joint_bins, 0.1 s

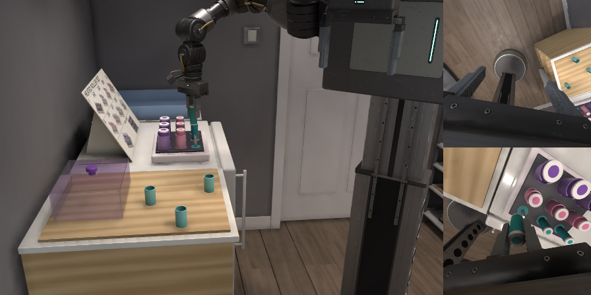R joints 76 128 -105 113 -63 -1 86, 54 -659 178, 0 1 -100, -21 -98 -1, 24. L joints 146 -5 -126 97 -41 50 -163, 456 -7 480, 0 0 -100, 0 -100 0, 110. Torso joints 892. Base. Camera 1235 196 622, -79 -49 -37, -53 85 0

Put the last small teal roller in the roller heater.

131 129 121 125 133 126 124 3 128 128 128 128 128 128 128 255 128 128 128 128
